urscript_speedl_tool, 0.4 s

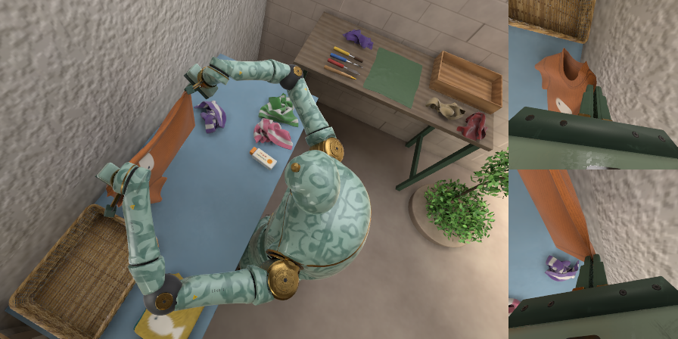R -163 749 681, -58 77 28, -69 -64 33, 3. L -349 746 289, -58 77 28, -69 -64 33, 3. Base. Camera 1148, 11 90 43, 99 -12 0

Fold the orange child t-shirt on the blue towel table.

speedl(in_tool([0.000, 0.000, 0.000, 0.00, 0.00, 0.00]), a=5) # right
rq_move(254) # right
speedl(in_tool([0.001, 0.001, -0.004, 0.00, 0.00, 0.00]), a=5) # left
rq_move(255) # left
set_base([0.000, 0.000, 0.000])
